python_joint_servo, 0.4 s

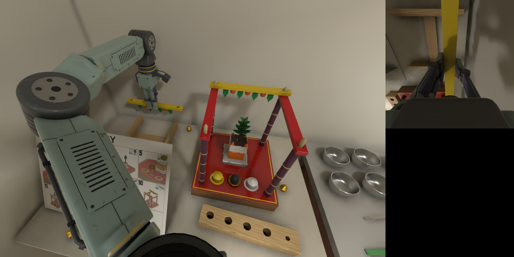R joints -33 113 104 66 64 88 87, 853 -5 919, 0 0 -100, 88 -47 0, 23. Torso joints 612. Base. Head -14 44. Camera 235 -20 1346, 69 -18 -70, -25 -97 0
arm.servo_j([-0.568, 1.972, 1.807, 1.160, 1.112, 1.531, 1.525])
arm.gripper.move(0.023)
torso.move(0.612)
base.move(0.000, 0.000, 0.000)
head.move(-0.249, 0.772)

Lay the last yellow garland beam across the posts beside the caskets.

arm.servo_j([-0.696, 2.023, 1.503, 1.353, 1.138, 1.729, 1.352])
arm.gripper.move(0.015)
torso.move(0.613)
